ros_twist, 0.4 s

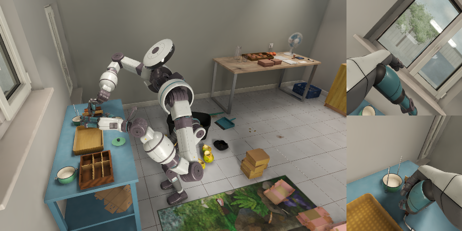R 638 -371 133, 30 2 -95, 32 -94 8, 13, tips 22 42 153, 30 75 154, 6 75 154. L 599 297 475, 47 -88 -10, -87 -44 -24, 119, tips 21 14 152, 30 -130 154, 6 -130 154. Base. Camera 577 1345 1078, -33 -79 -52, -92 38 1

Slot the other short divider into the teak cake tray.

right_twist: {linear: {x: 0.015, y: -0.263, z: -0.044}, angular: {x: 0.08, y: 0.41, z: -0.51}}
right_gripper: {position: 0.013}
right_thumb: {thumb_x: 0.000, thumb_y: 0.000, thumb_z: 0.000}
right_index: {index_x: 0.000, index_y: 0.000, index_z: 0.000}
right_middle: {middle_x: 0.000, middle_y: 0.000, middle_z: 0.000}
left_twist: {linear: {x: 0.000, y: 0.000, z: 0.000}, angular: {x: 0.00, y: 0.00, z: 0.00}}
left_gripper: {position: 0.119}
left_thumb: {thumb_x: 0.000, thumb_y: 0.000, thumb_z: 0.000}
left_index: {index_x: 0.000, index_y: 0.000, index_z: 0.000}
left_middle: {middle_x: 0.000, middle_y: 0.000, middle_z: 0.000}
cmd_vel: {linear: {x: 0.000, y: 0.000}, angular: {z: 0.000}}
